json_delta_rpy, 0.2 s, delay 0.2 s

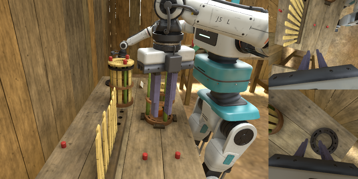R 515 -563 67, 19 6 -98, 30 -95 0, 48. L 455 416 347, 0 0 -100, -98 -20 0, 28. Base. Camera 592 847 608, -13 -90 -41, -99 14 2

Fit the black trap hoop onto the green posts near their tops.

{"right": {"position": {"x": -0.2, "y": -0.2, "z": -15.7}}}
